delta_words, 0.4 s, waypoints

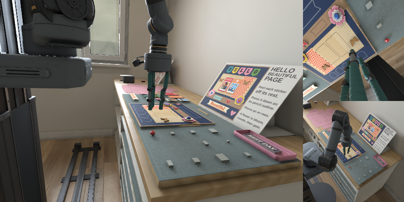R 24 174 620, 0 100 1, 33 1 -94, 36. Base. Camera 251, 2 25 97, 100 -7 0

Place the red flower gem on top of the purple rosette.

R left 4 near 101 cw 48 B500500500
